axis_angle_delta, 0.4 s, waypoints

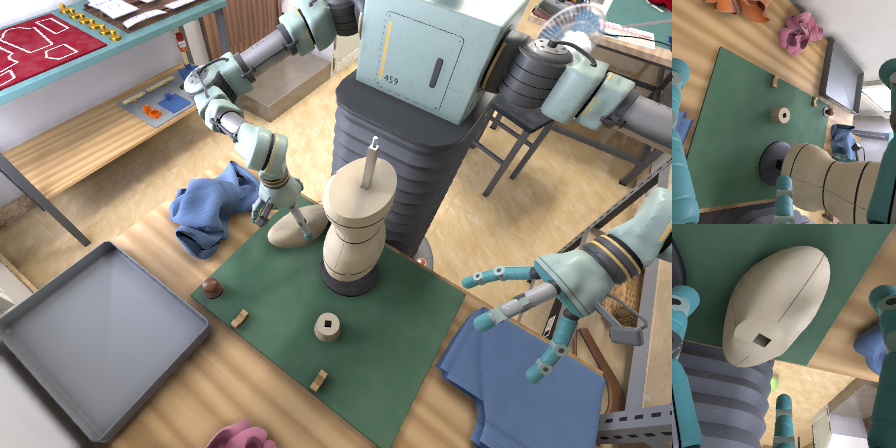R 391 -122 92, -17 0 -99, -24 -97 4, 142, tips 0 -82 146, 71 41 146, -71 41 147. L 487 352 313, 66 -40 -64, 54 -34 77, 142, tips 0 88 143, 76 -43 144, -76 -43 144. Base. Camera 758 234 767, -50 -29 -82, -57 82 6

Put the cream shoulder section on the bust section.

right position: -0.1 0.3 -0.5; rotation: -0.99 0.11 0.02 1.1; thumb: 0.0 0.0 0.0; index: 0.0 0.0 0.0; middle: 0.0 0.0 0.0
left position: -0.1 0.6 -0.6; rotation: -0.58 -0.56 0.59 0.1; thumb: 0.0 0.0 0.1; index: 0.1 -0.1 0.0; middle: 0.0 0.0 0.0
base: 0.0 0.0 0.0
